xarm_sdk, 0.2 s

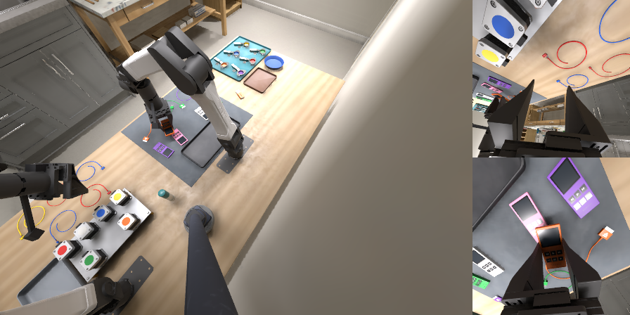R 365 -204 845, -5 4 -100, 47 88 1, 39. L 367 166 911, 22 -34 -91, 82 57 -2, 60. Camera -124 -49 1423, 25 -34 -91, -81 -59 0
right.set_servo_cartesian([364.7, -204.3, 845.2, 179.3, -3.7, 152.3])
right.set_gripper_position(441)
left.set_servo_cartesian([367.5, 165.7, 911.0, -179.0, 24.1, 125.3])
left.set_gripper_position(680)

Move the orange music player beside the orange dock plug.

right.set_servo_cartesian([371.0, -172.0, 843.5, 179.8, -3.9, 144.3])
right.set_gripper_position(327)
